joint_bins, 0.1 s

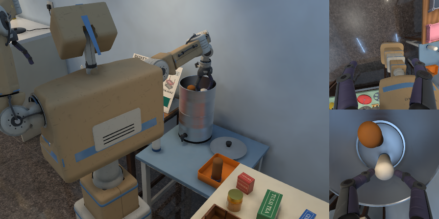R joints -11 98 -12 47 -77 22 152, 166 -751 327, 0 0 -100, -20 -98 0, 45, tips 0 -30 146, 0 32 146. L joints 162 -5 -146 76 -57 81 -113, 378 156 660, 0 0 -100, 0 -100 0, 126, tips 0 75 146, 0 -74 147. Torso joints 496. Base. Camera -886 450 1145, 65 -56 -51, -65 -76 0

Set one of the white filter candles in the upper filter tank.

129 131 118 132 136 135 92 99 128 127 128 128 128 128 128 128 128 128 128 128 128 255 128 128 128 128 128 128 128 128 128 128
